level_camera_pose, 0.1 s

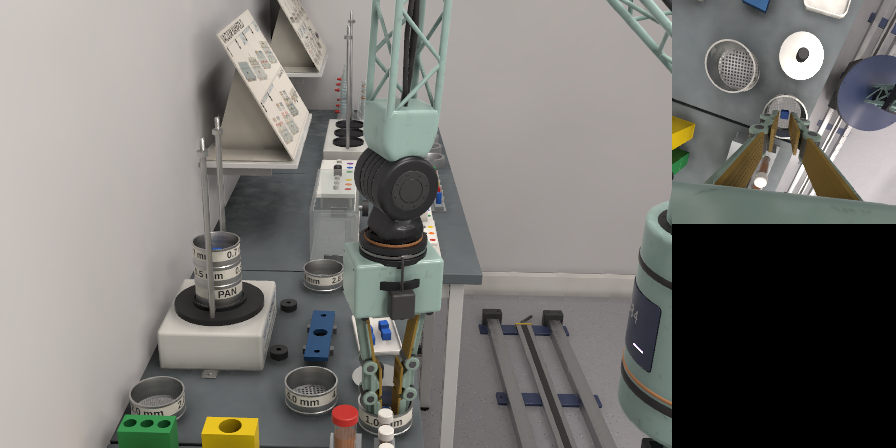R 75 661 954, 0 100 0, 98 0 19, 21. Camera 703, 0 37 93, 100 0 0
R519665489500600500598500519021

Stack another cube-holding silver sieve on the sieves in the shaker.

R519664489
